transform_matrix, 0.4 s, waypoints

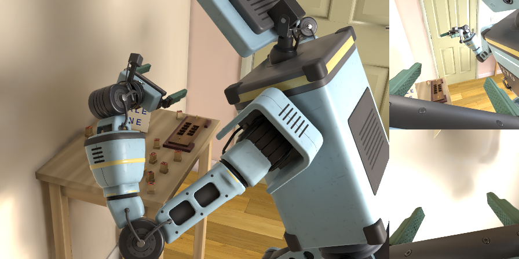R 378 -405 344, 76 64 -7, -64 77 0, 110. L 374 166 363, -8 -99 -8, -94 11 -32, 110. Base. Camera -227 1218 863, 39 -80 -46, -89 -46 5
right matrix: -0.053 -0.643 0.764 0.378 -0.044 0.766 0.642 -0.405 -0.998 0.001 -0.069 0.344; gripper: 0.110
left matrix: -0.324 -0.942 -0.084 0.374 -0.051 0.106 -0.993 0.166 0.945 -0.318 -0.082 0.363; gripper: 0.110
base: 0.000 0.000 0.000

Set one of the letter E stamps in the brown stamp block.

right matrix: -0.053 -0.643 0.764 0.378 -0.043 0.765 0.642 -0.405 -0.998 0.001 -0.068 0.344
base: 0.027 -0.067 0.033
